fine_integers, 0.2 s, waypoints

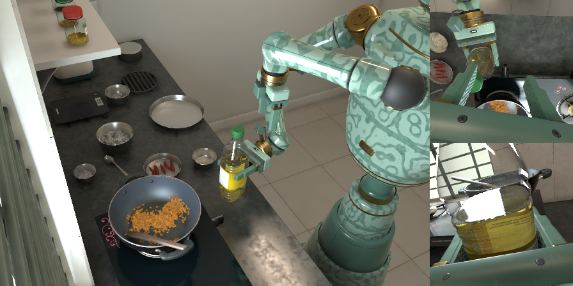R 528 -159 193, 98 22 0, 22 -98 0, 70. L 458 -107 411, 0 0 -100, 20 98 0, 66. Camera 1022 610 1107, -37 -65 -66, -89 45 5
52837,-15863,19293,-21090,-2320,-21027,6995,45770,-10670,41095,-3099,-31217,-39,6600

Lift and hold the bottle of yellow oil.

51424,-14323,19453,-21045,-2305,-21060,6549,45714,-10640,40103,-3373,-31184,-41,6600
